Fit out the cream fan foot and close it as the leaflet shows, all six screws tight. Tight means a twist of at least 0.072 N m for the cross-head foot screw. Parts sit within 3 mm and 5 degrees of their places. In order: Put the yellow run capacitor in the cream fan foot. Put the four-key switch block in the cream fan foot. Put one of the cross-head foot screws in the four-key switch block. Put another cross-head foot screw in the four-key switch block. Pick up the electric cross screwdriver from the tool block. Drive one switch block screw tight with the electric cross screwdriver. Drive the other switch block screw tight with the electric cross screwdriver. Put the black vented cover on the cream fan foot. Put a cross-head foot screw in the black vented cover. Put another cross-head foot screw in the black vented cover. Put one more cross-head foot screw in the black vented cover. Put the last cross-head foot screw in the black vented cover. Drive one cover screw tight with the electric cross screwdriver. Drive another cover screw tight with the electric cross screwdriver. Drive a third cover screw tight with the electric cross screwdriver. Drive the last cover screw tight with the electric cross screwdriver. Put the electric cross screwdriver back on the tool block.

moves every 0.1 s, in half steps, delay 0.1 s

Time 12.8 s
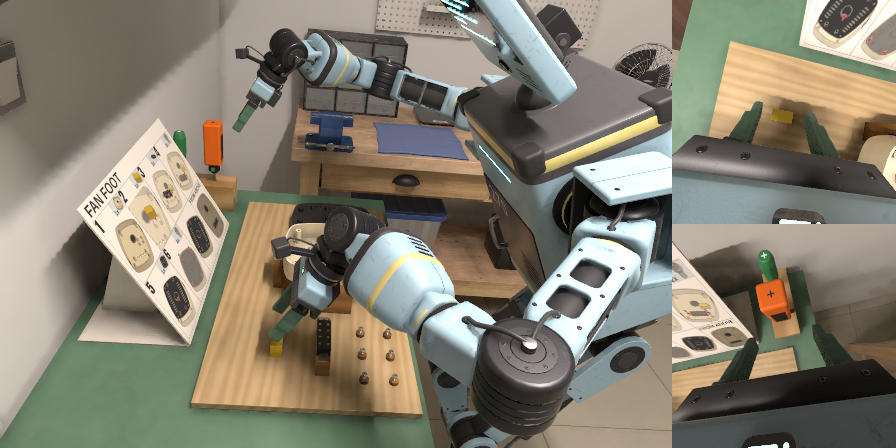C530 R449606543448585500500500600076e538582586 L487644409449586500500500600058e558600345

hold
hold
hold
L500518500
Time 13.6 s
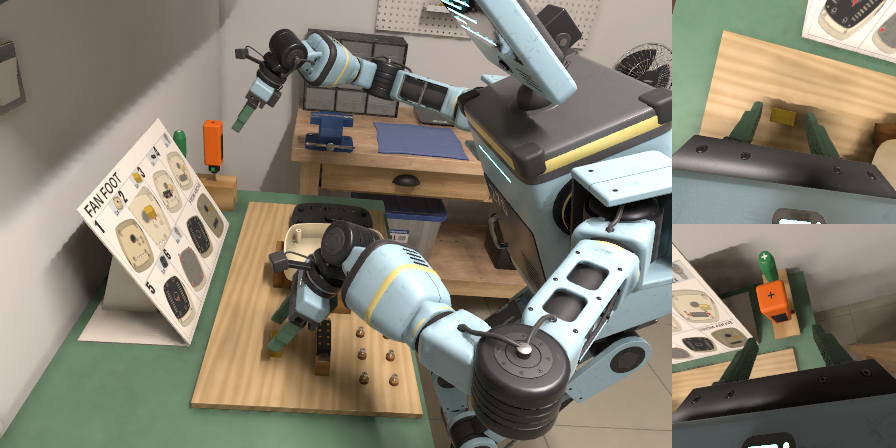C530 R449606543447585500500500600076e538582586 L486651409449586501500499600058e558602346

L502526500
L500516498
hold
hold
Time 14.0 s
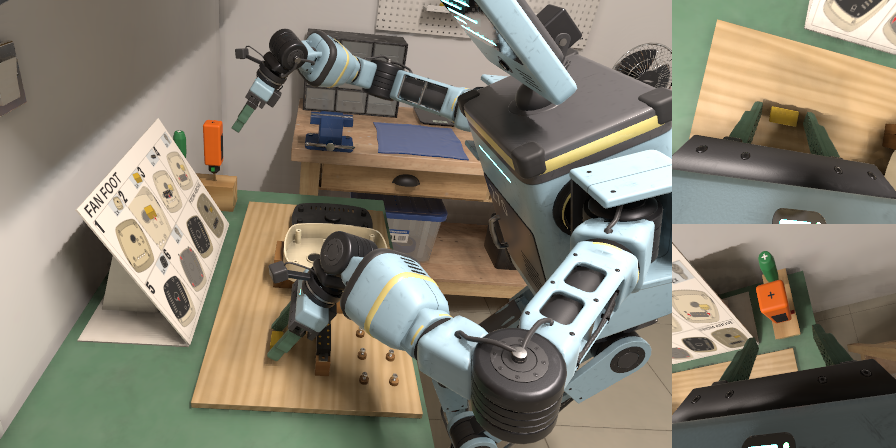C530 R449606543447585500500500600076e538582586 L486655410450586501500499600058e558604346

L500500500500500500460
L500500500500500500460
L500500500500500500460
L500500500500500500460
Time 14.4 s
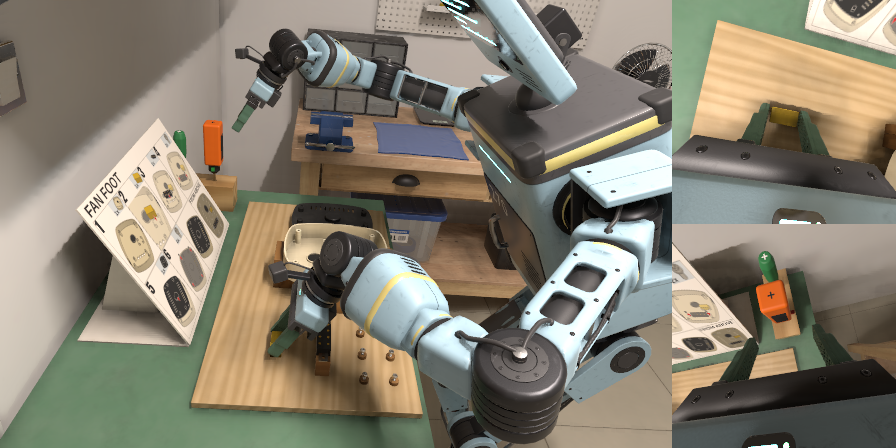C530 R449606543447585500500500600076e538582586 L486655410450586501500499600036e558604346

hold
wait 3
L500474500
L502444504
L509422521
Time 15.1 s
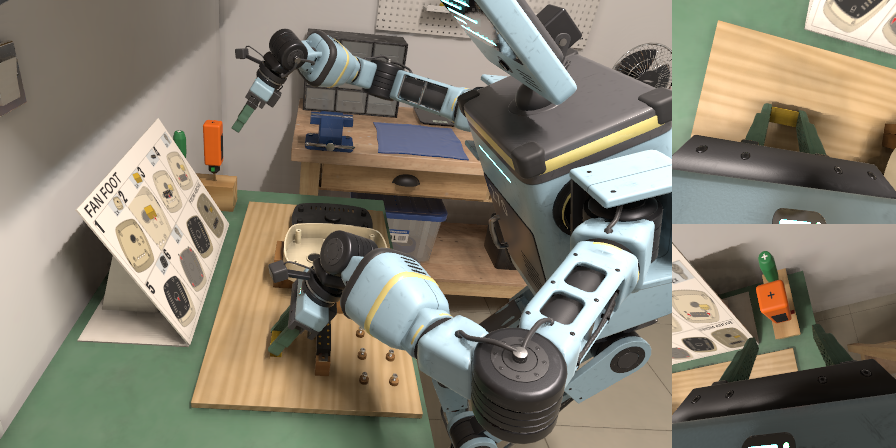C530 R449606543447585500500500600076e538582586 L486653410450586501500499600035e558603346

L515414539500498500500e473464516
L518412553e464460525
L522418562
L527444576
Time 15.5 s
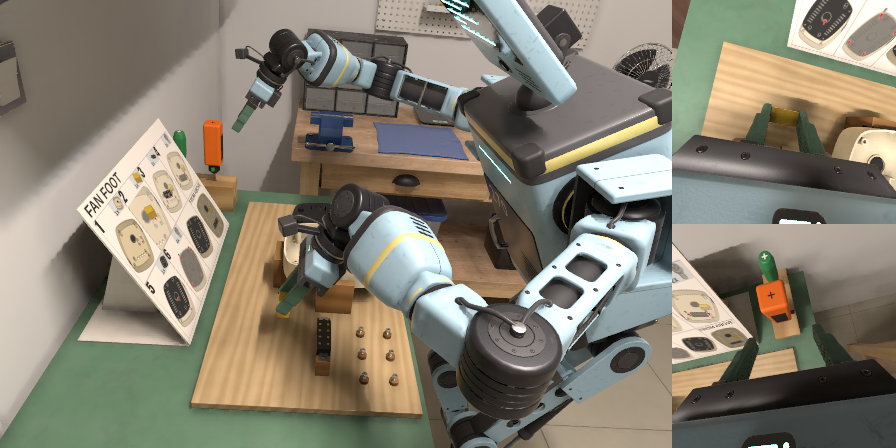C530 R449606543447585500500500600076e538582586 L489635417449586500499499600035e553596349

L531470593
L535490601
L535496603e450496579
L535500603e454494583
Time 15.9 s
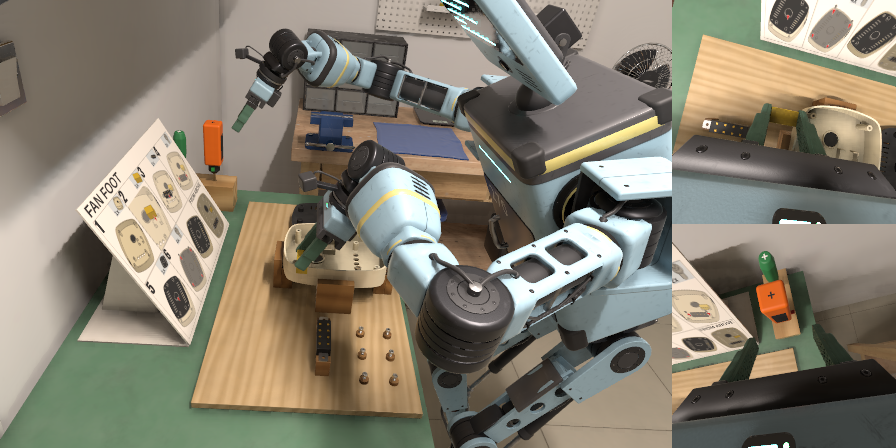C530 R449606543447585500500500600076e538582586 L496627435449586500499499600035e542593362

L533500603502500500500e457496589
L535502603e463496596
L533502599e469476592
L530514588e478478583
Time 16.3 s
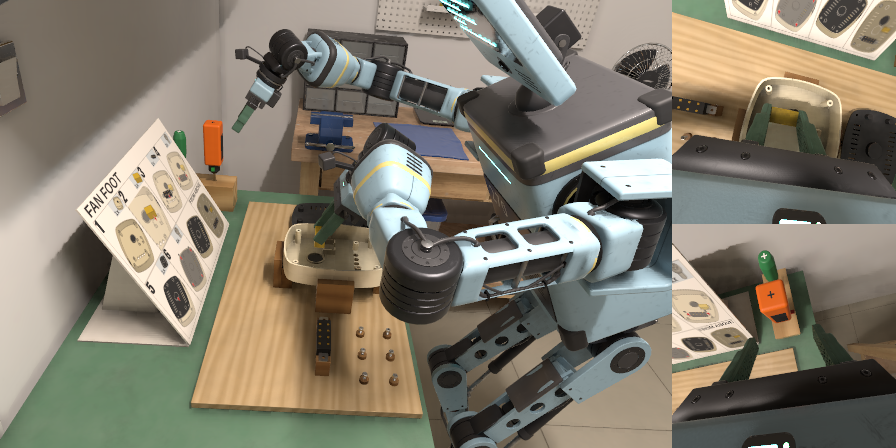C530 R449606543447585500500500600076e538582586 L503627457449586500499499600035e533592381

L523530568
L513542539
L505546512
L500532500
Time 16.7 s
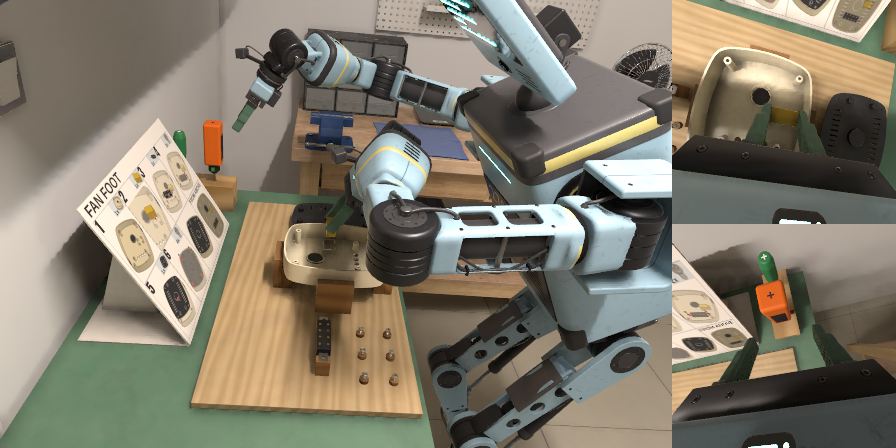C530 R449606543447585500500500600076e538582586 L508633472449586500499499600035e530592396

L498514498
L500504500
hold
hold
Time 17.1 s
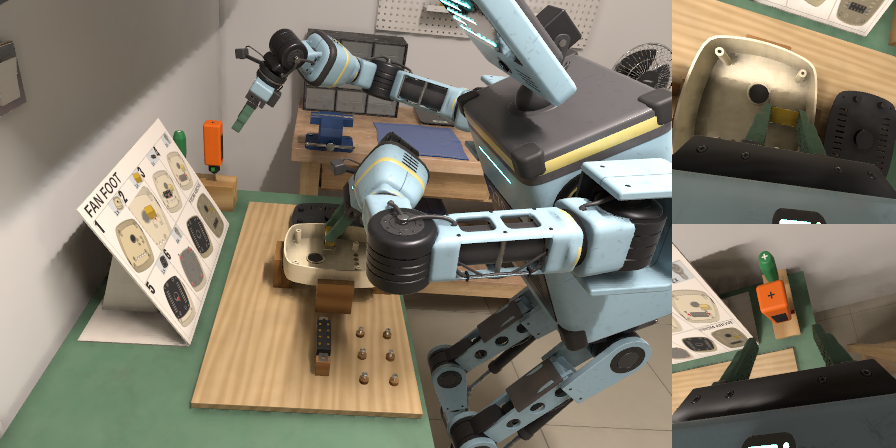C530 R449606543447585500500500600076e538582586 L508637472449586501499498600035e530594395

hold
L498504498
L498508496498502502500
L498512496
L500512498
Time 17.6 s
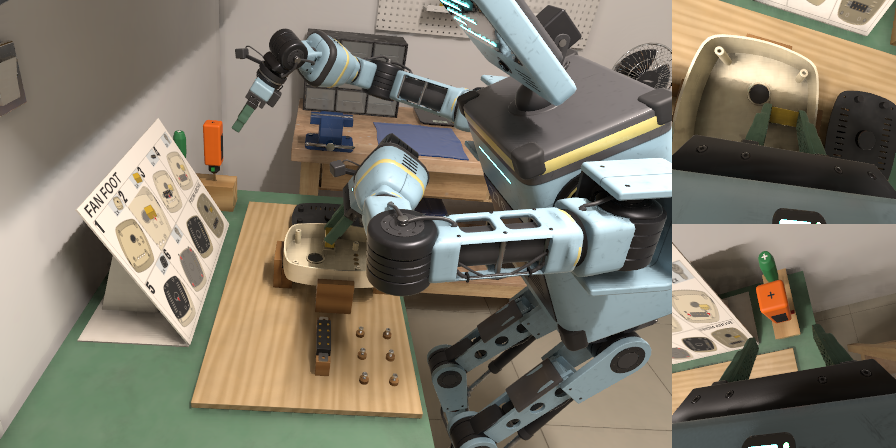C530 R449606543447585500500500600076e538582586 L508638472449586500499499600035e530595395

L500514500
L500514500
L500510500
L500502500
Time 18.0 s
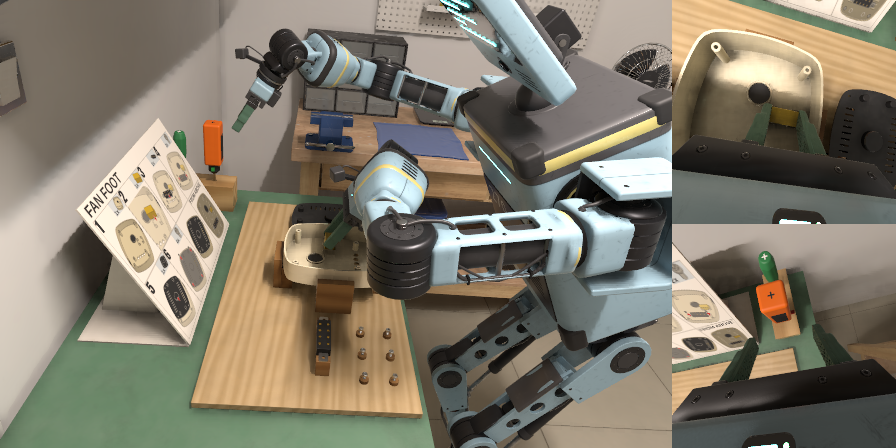C530 R449606543447585500500500600076e538582586 L508641472449586500500499600035e530596395

hold
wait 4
L498500502
hold
hold
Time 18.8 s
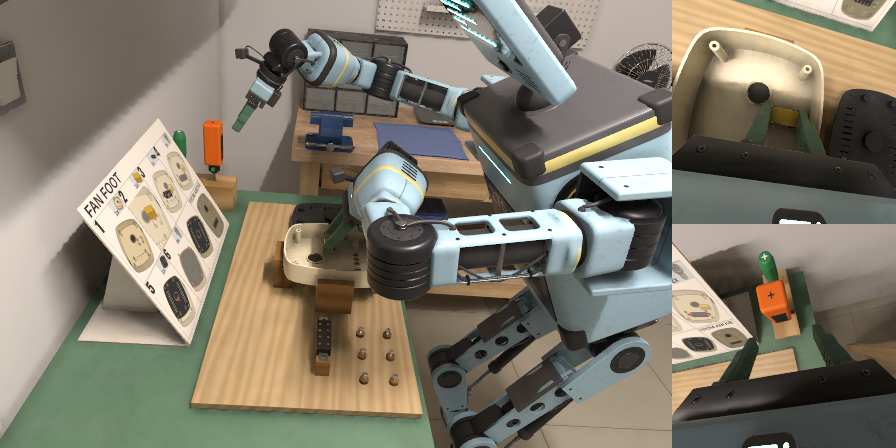C530 R449606543447585500500500600076e538582586 L508641472449586500500499600035e530596395

hold
L500500500500500500510
L500500500500500500509
hold
hold
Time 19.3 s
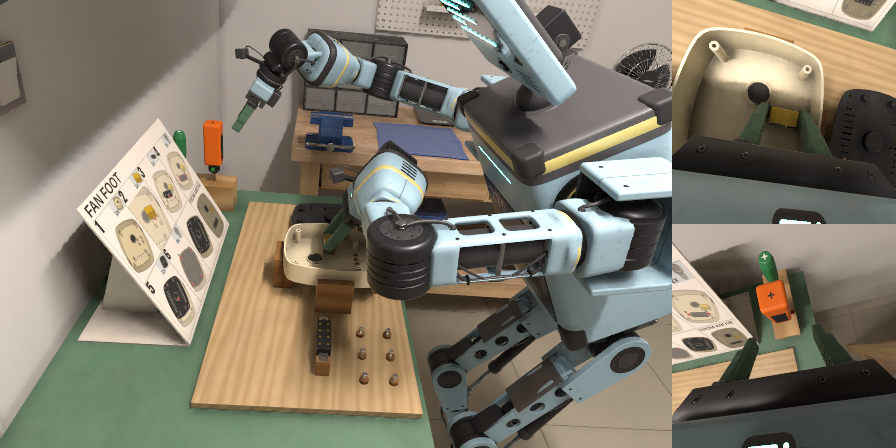C530 R449606543447585500500500600076e538582586 L508641472449586500500500600044e530596395

L500486500
L500460500
L500444498500502500500
L500444494500506500500
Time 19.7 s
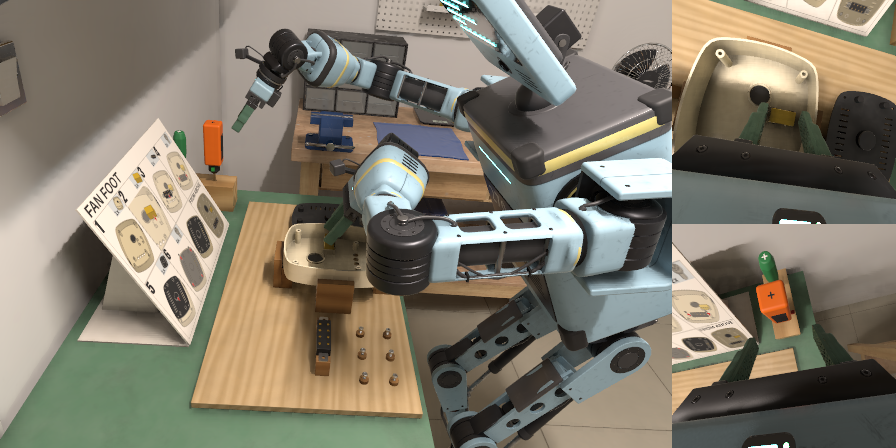C530 R449606543447585500500500600076e538582586 L508636472449586500500499600044e530594395

L499458486500516500500
L497478480500526500500
L498494476498534500500
L500500474498536498500e515494439
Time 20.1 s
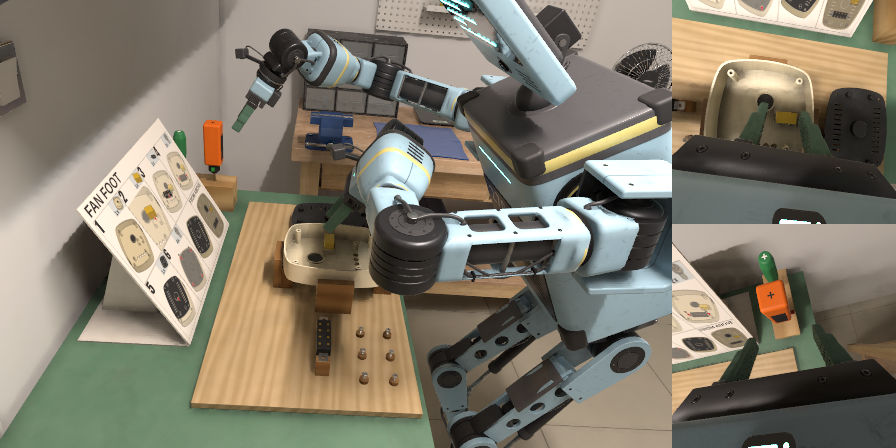C530 R449606543447585500500500600076e538582586 L507628469449586508514500599044e531590389

L500502472500536498500e519496435
L498502472500536500500
L500502472500536500500
L500502470500536500500
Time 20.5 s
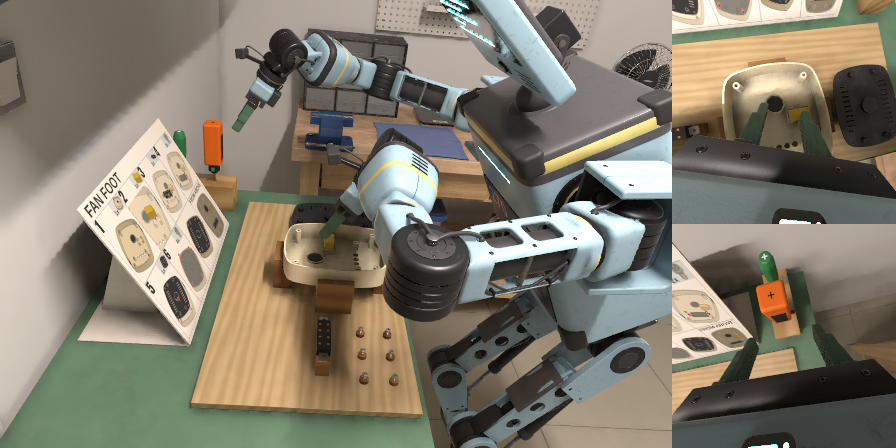C530 R449606543447585500500500600076e538582586 L507629463454586521541500591044e534589376

L500502470500536498500
L500502472500536498500
L500502472500536500500
L502502470500536500500
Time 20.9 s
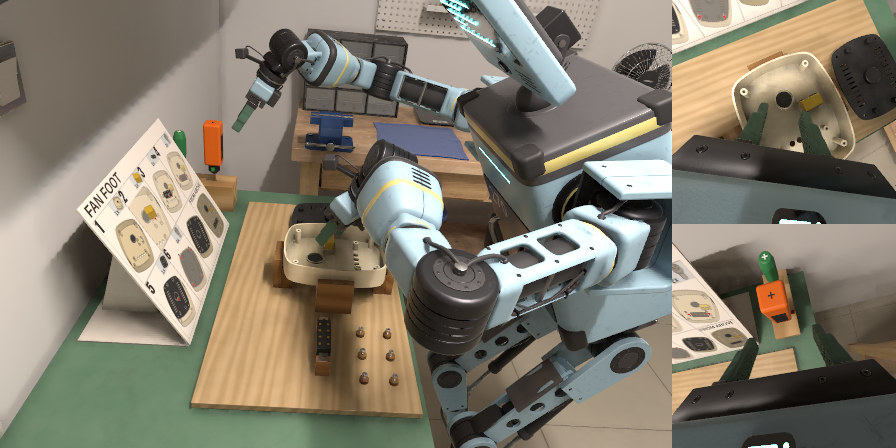C530 R449606543447585500500500600076e538582586 L508629456462586533564500577044e540591364

L502502470500536498500
L502502470500536498500
L500502470500536500500e526496468
L500502468500536500500
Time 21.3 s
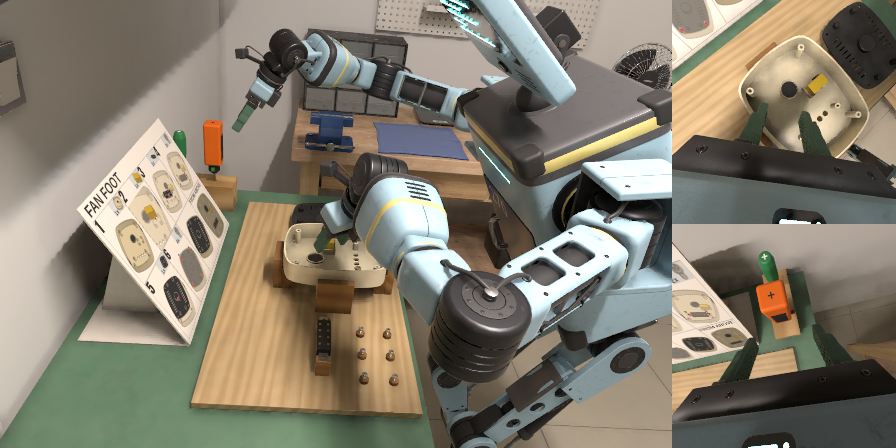C530 R449606543447585500500500600076e538582586 L508629450472586542583499556044e547592355

L502502468498536500500
L504504468498536500500
L502502470500536498500
L502502468500536498500
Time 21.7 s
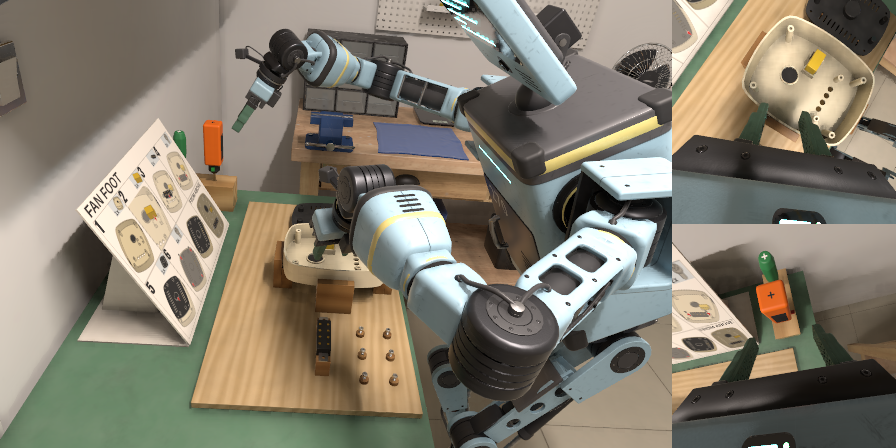C530 R449606543447585500500500600076e538582586 L509630443484587548595499532044e552592349

L502504468500538500503
L504504468500538500500
L501510454498528500500
L497518428498516500500
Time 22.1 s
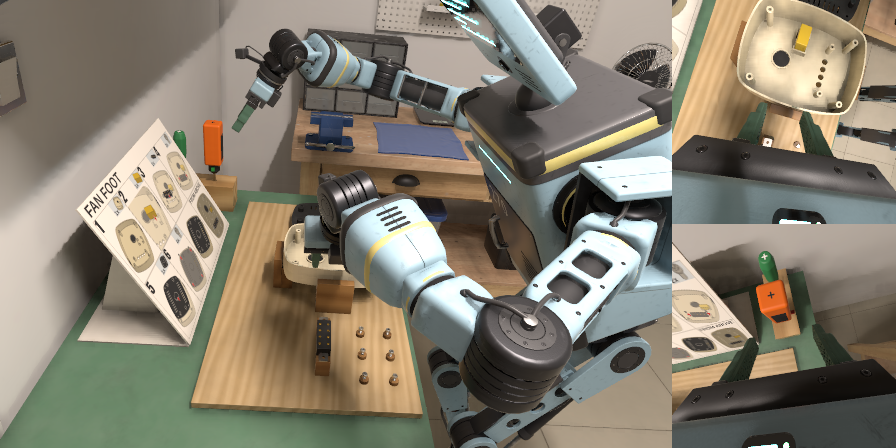C530 R449606543447585500500500600076e538582586 L509630436498586550600499506047e555593347

L495526407
L495530403e553504460
L496534417e544504469
L498538446e530504480
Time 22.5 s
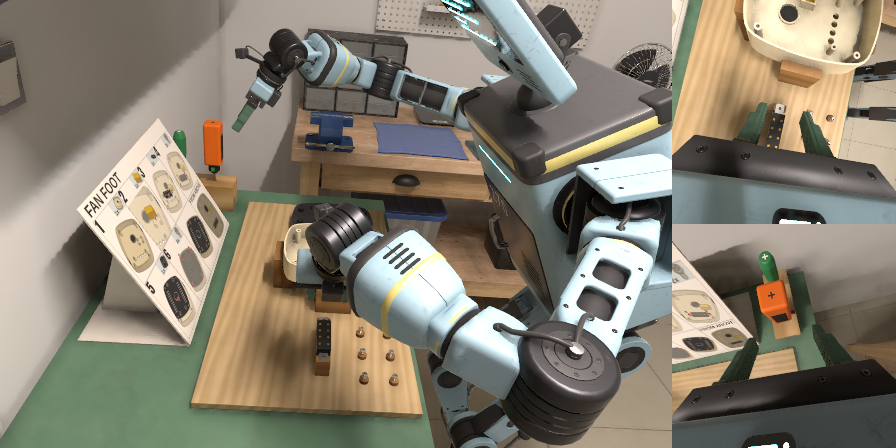C530 R449606543447585500500500600076e538582586 L508636417500587550600499501047e564595339

L498532472e515508491
L497516488
hold
hold
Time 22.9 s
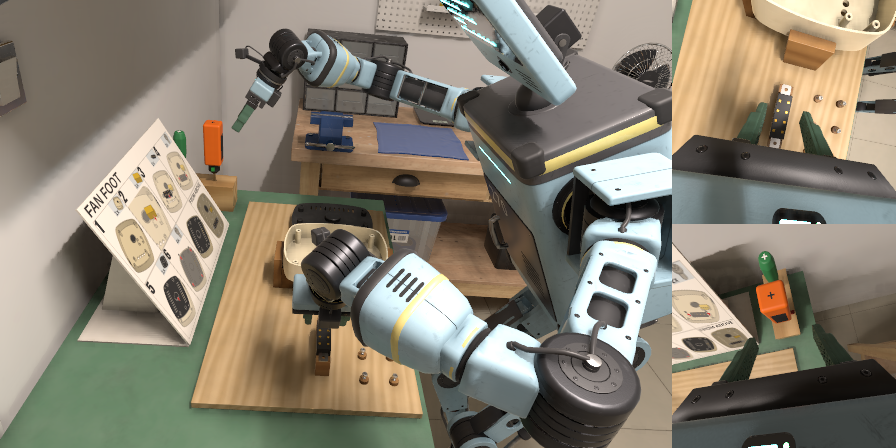C530 R449606543447585500500500600076e538582586 L508641411500587550600499501047e568596336

L500500502
hold
hold
L502518500498502500500
L502534500
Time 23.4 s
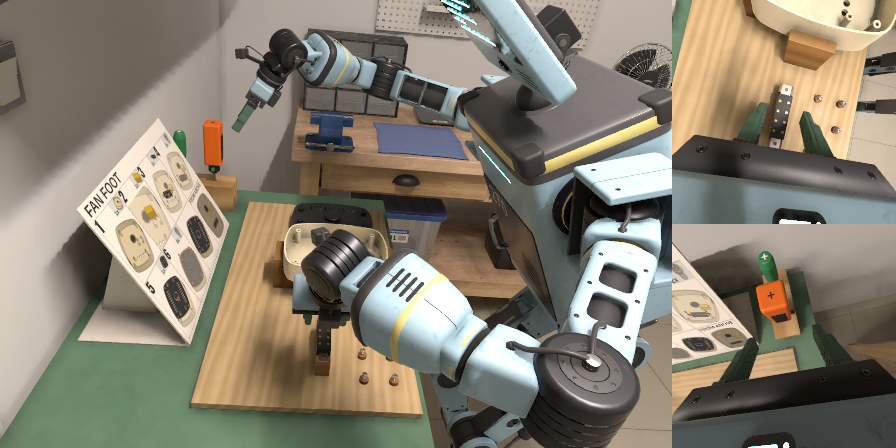C530 R449606543447585500500500600076e538582586 L508641411500587550600499501047e568596337

L500536500
L500530498
L500528500
L500524500
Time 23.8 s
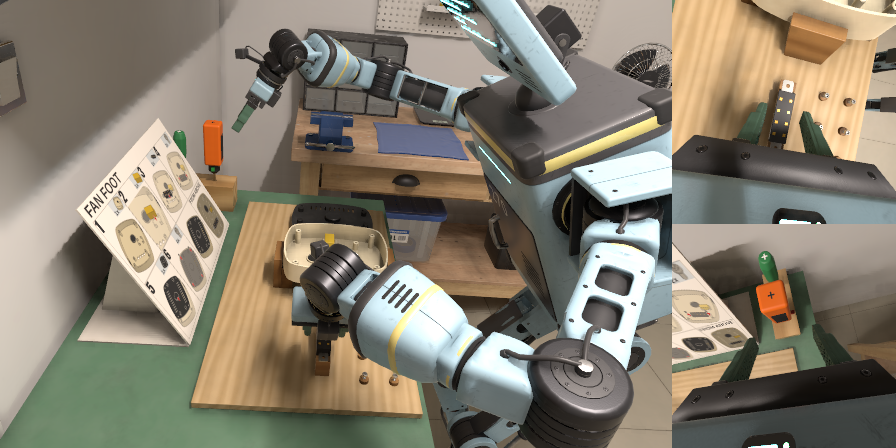C530 R449606543447585500500500600076e538582586 L508648411501587549600499500047e568599337

L500516500
hold
hold
L500498500500500500460
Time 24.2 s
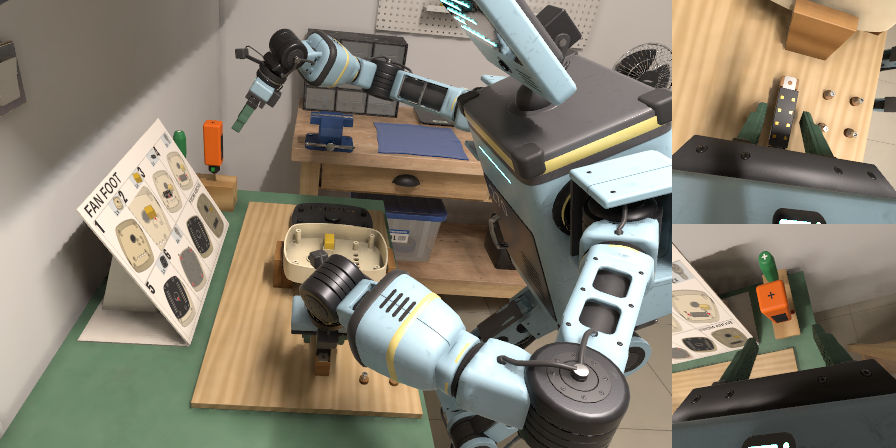C530 R449606543447585500500500600076e538582586 L508652411501587549600499500047e568600337

L500498500500502500460
L500500500500500500461
hold
hold
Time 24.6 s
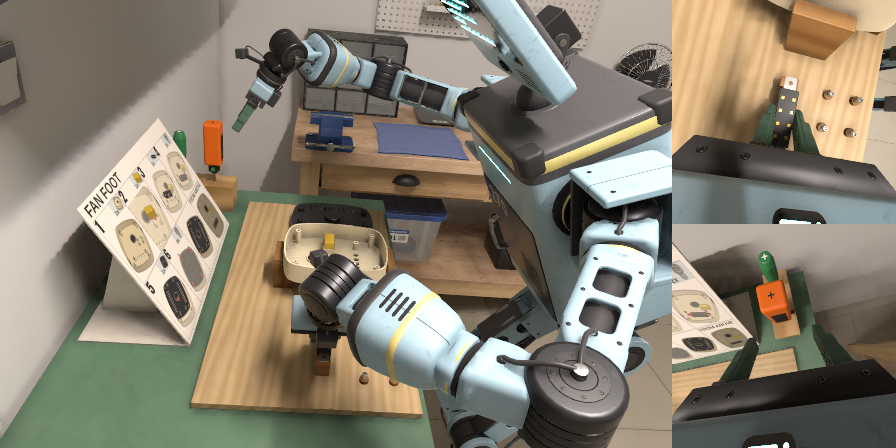C530 R449606543447585500500500600076e538582586 L508652411501587549600499500023e568600337

hold
L500474500
L500448502
L501432510
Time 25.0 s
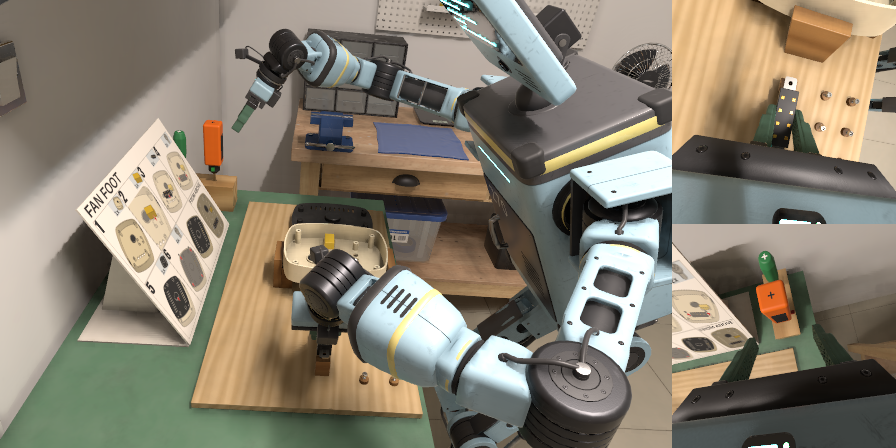C530 R449606543447585500500500600076e538582586 L508648411501587549600499501023e568600337

L507426521e488470503
L509418537e481464507
L514420555
L521436574
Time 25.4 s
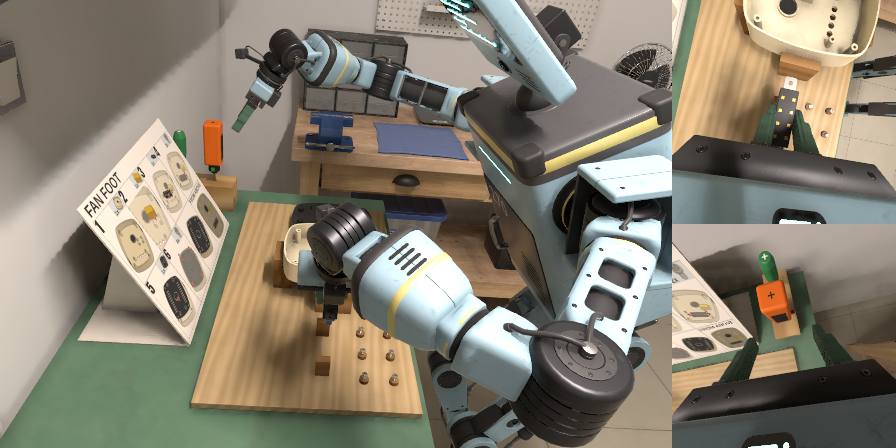C530 R449606543447585500500500600076e538582586 L509632417501587549600499501023e566593338

L524456586
L527478592502500500500
L529494596
L531500599
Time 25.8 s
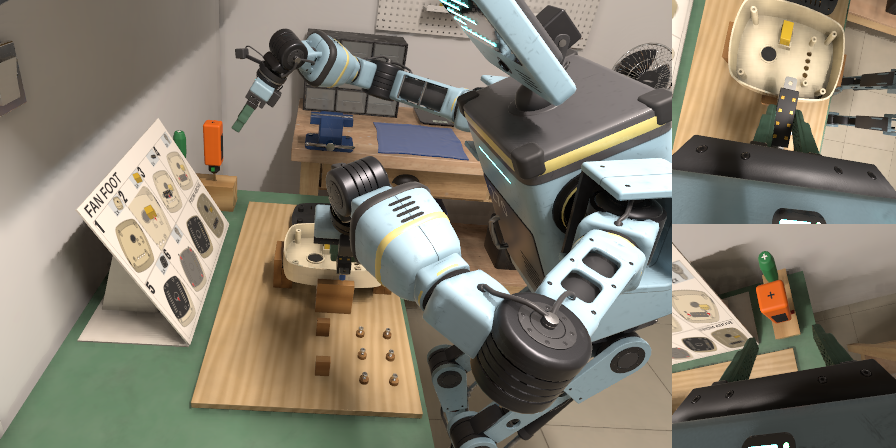C530 R449606543447585500500500600076e538582586 L515624436501587549600499500023e557590344

L529500600e450492552
L529500598
L529506592
L521528566
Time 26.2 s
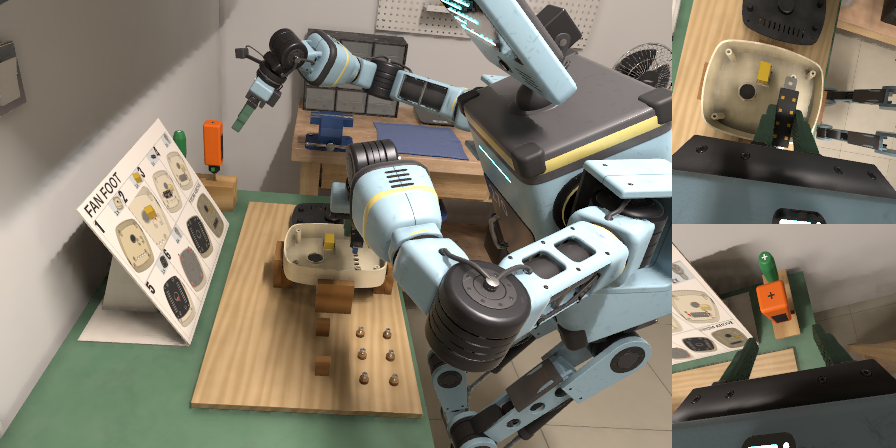C530 R449606543447585500500500600076e538582586 L522624457501587549600498500023e546589356

L509548537
L503554512
L502548502
L500532498
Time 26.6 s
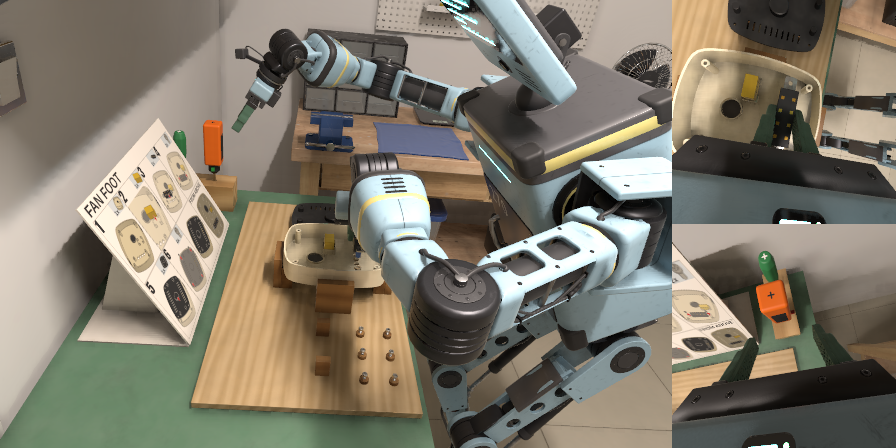C530 R449606543447585500500500600076e538582586 L524634464501587549600498500023e541594363

L500514498
hold
L500500500
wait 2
L500504498498500502500
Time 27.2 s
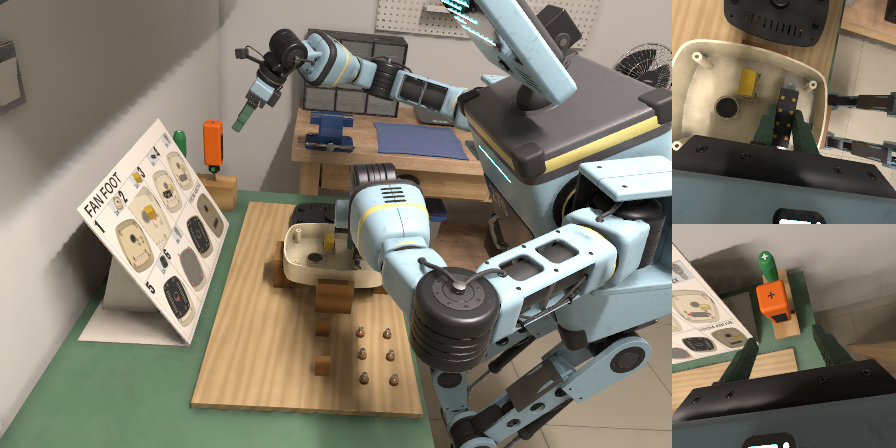C530 R449606543447585500500500600076e538582586 L524637464501587549600498500023e542596363

L498506494
L500510496
L500514498
L500514500
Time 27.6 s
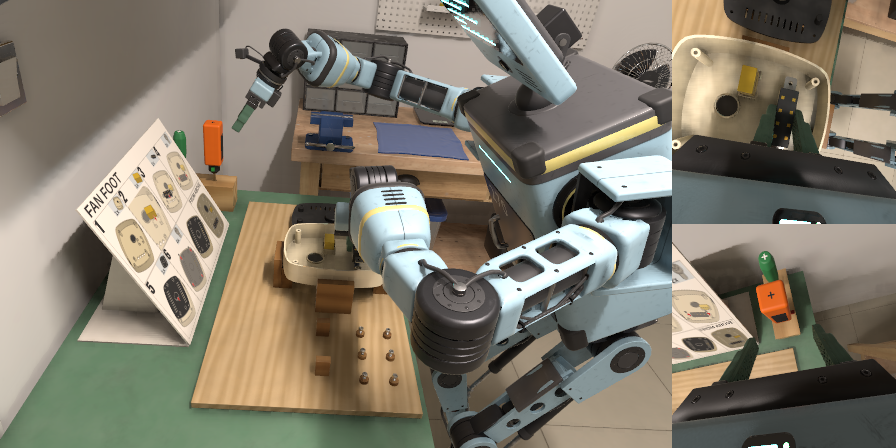C530 R449606543447585500500500600076e538582586 L524639464500587549600499500023e542597362

L500512500
L500514500
L500514500
hold
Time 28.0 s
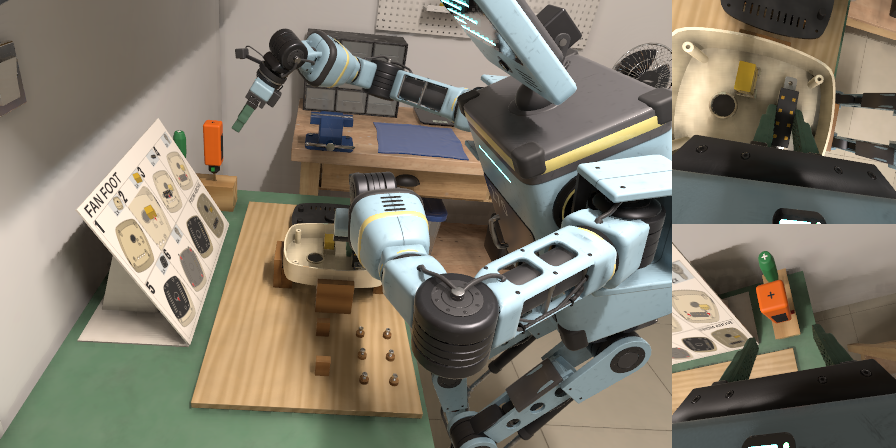C530 R449606543447585500500500600076e538582586 L524642464500587548600499500023e543598362

hold
L500502500500500500511
hold
hold
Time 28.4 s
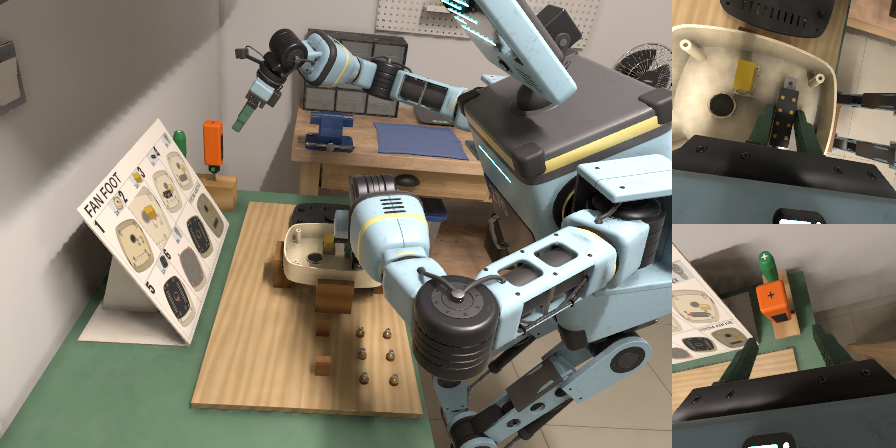C530 R449606543447585500500500600076e538582586 L524642464501587549600499500034e543599362

hold
L500494500
L500472500e496476500
L500448500
L501438492496500500500
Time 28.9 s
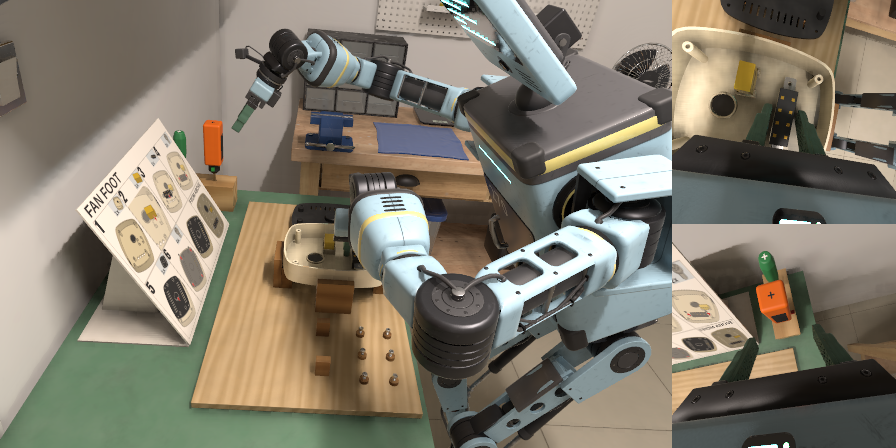C530 R449606543447585500500500600076e538582586 L524640464500587549600499500034e542597362

L502444478492500499496
L502468448480500501500
L502492418468500500497
L505504404464500499500
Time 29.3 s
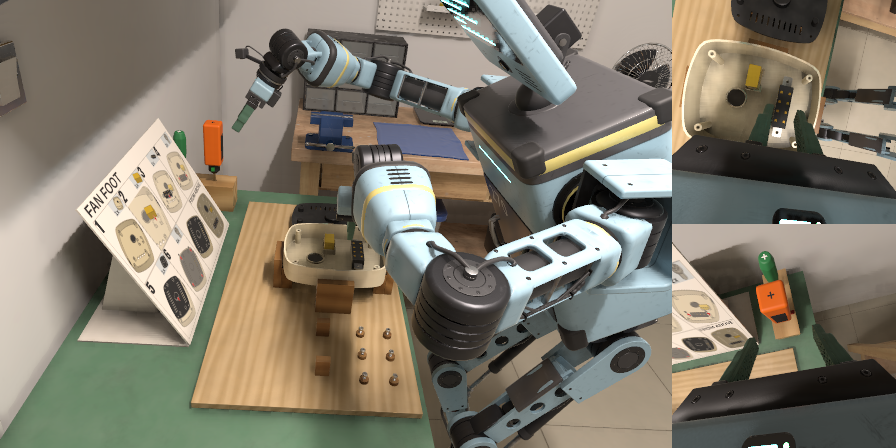C530 R449606543447585500500500600076e538582586 L524629458500591542600500501030e543589361

L505510400462500499497
L505520406466500498500e520480475
L502536414472500498500e522492474
L501562428482500499500e526516468
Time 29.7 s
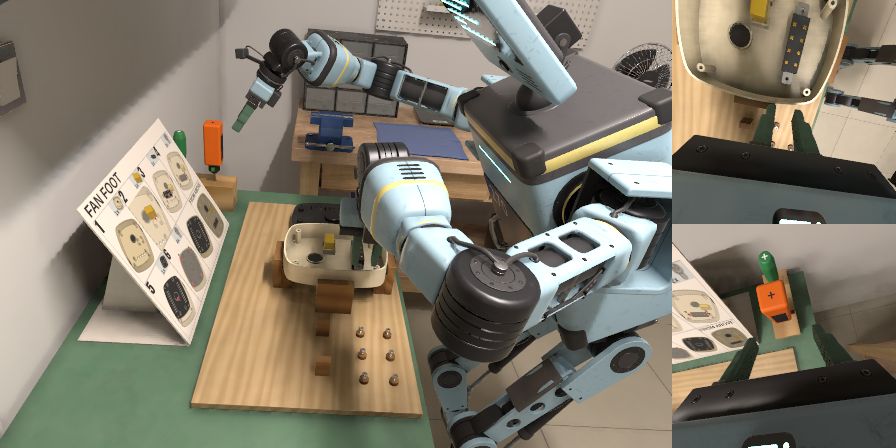C530 R449606543447585500500500600076e538582586 L525631437501599517600499501024e547583354

L500582442
L501576462
L501558480
L500534494
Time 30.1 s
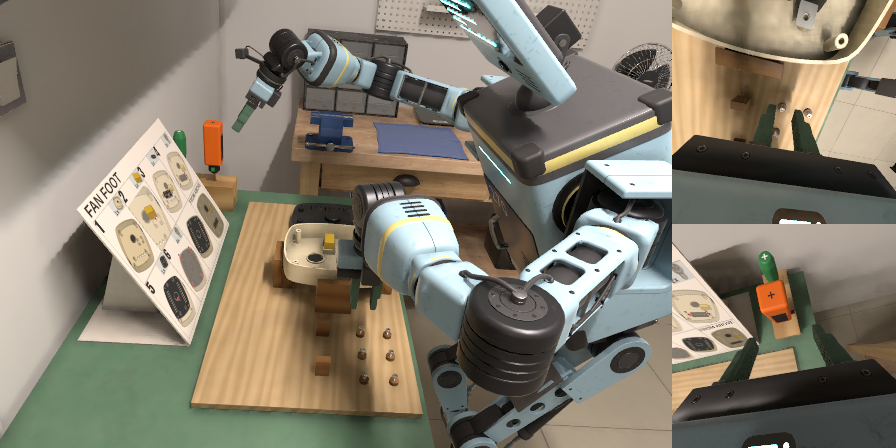C530 R449606543447585500500500600076e538582586 L525646425501600510600499501024e553589348

L500514498
hold
hold
hold
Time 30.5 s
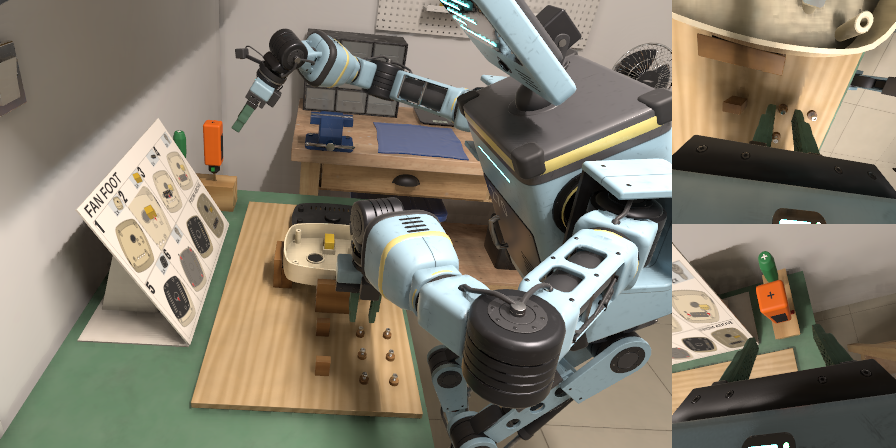C530 R449606543447585500500500600076e538582586 L525651424501600510600499501024e554592347

L500514498
L500526494
L502530494
L500524498
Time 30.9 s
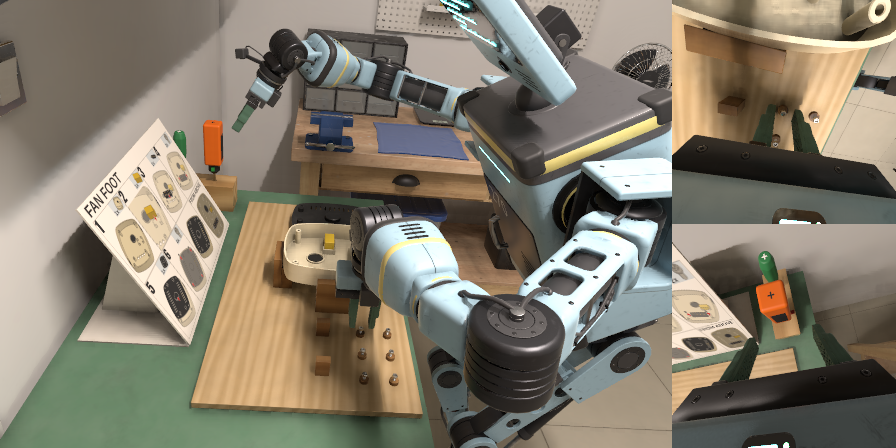C530 R449606543447585500500500600076e538582586 L525654423501600509600499501024e554593347

L500514500
L500504502498502500500
hold
L500498500500500500476
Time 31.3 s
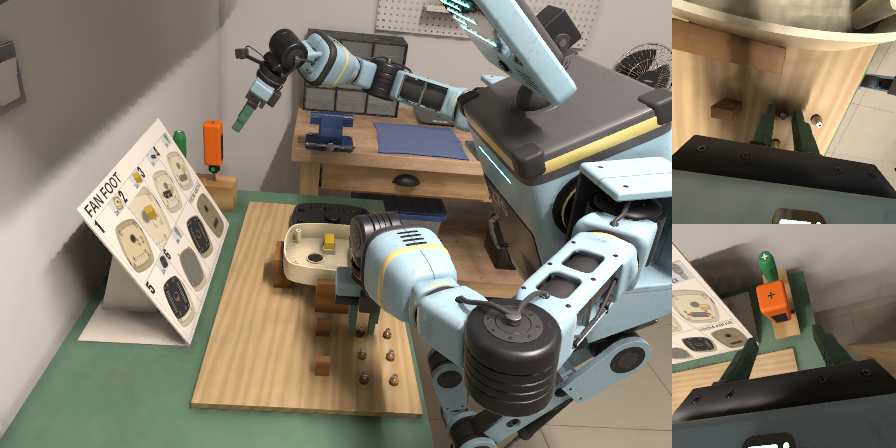C530 R449606543447585500500500600076e538582586 L525657423502600509600498500024e554595347

hold
hold
hold
hold
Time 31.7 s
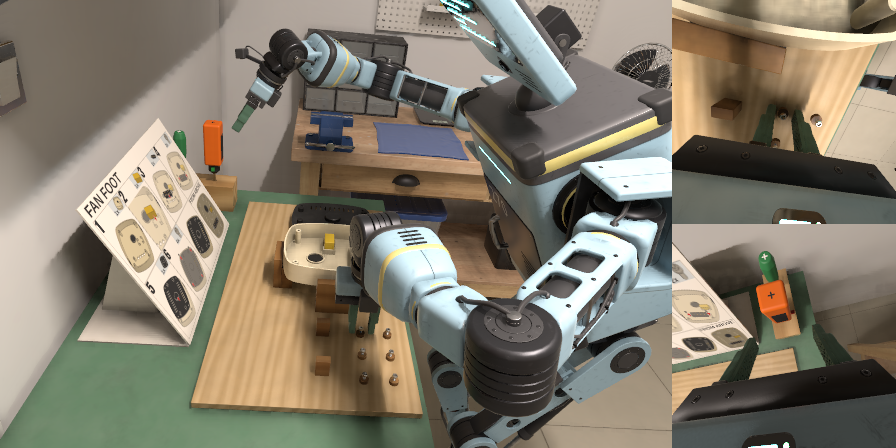C530 R449606543447585500500500600076e538582586 L525657423501600509600498500020e554595347

hold
hold
hold
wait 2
L500474502
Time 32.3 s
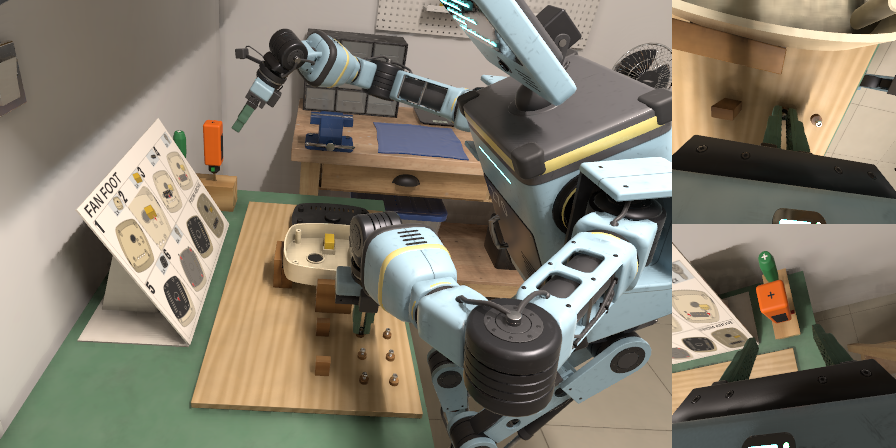C530 R449606543447585500500500600076e538582586 L525657423501600509600498500008e554595347

L500442506e494468504
L501416516e487454509
L502406528e478452520
L499408542e470456532
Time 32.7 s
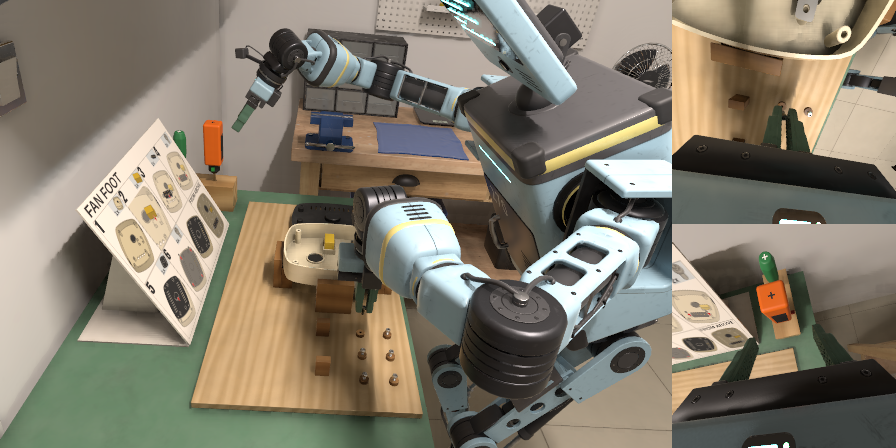C530 R449606543447585500500500600076e538582586 L525643425501600509600499500008e553589348

L498418556e463456543
L496450578
L497480596
L496498606
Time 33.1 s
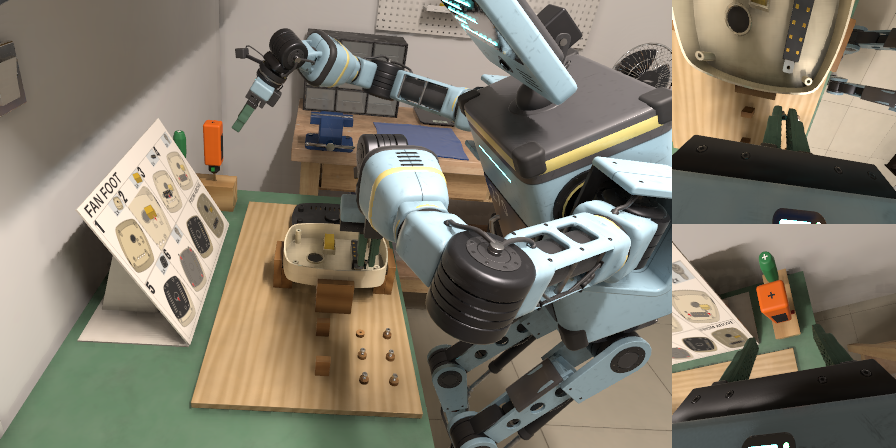C530 R449606543447585500500500600076e538582586 L525629439502600508600498500008e545580358

L496500608502500502500
L496500608
L496500604e467492598
L497512590e476498586
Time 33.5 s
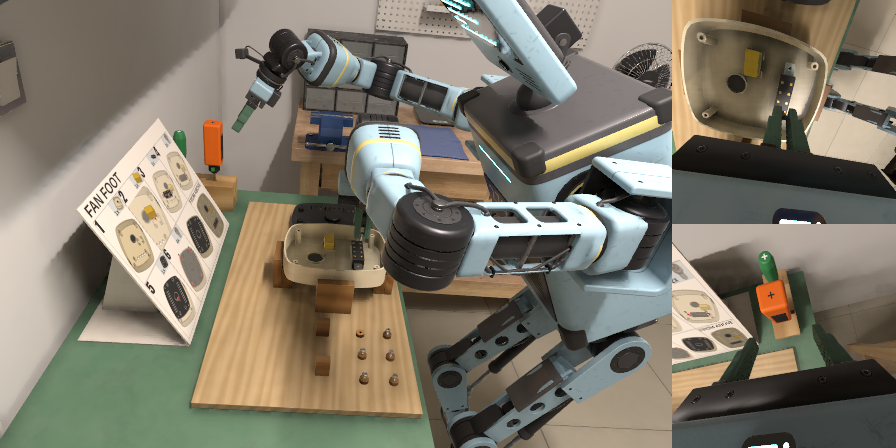C530 R449606543447585500500500600076e538582586 L524629463501600509600499500008e534579379

Re504494500 L499524568e483508565
L499534538e494514534
L497538512e497520512
L500532498e498520502
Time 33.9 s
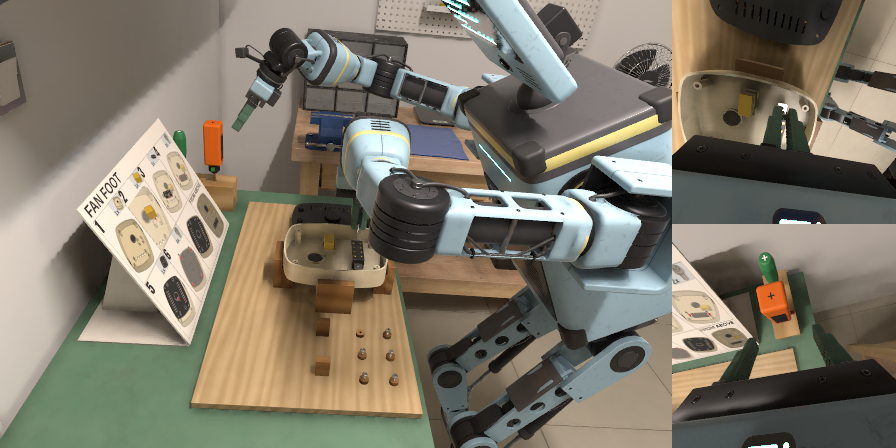C530 R449606543447585500500500600076e539581586 L524634475501600509600499500008e530580393

L500514498e500506496
Le500500498
hold
hold
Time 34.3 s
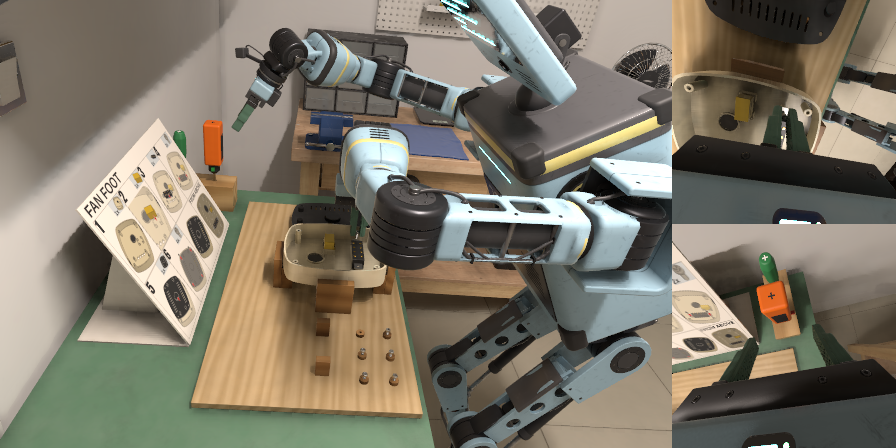C530 R449606543447585500500500600076e538581586 L524637475501600509600499500008e530582393

hold
hold
L500504498
L500506496
L500506496
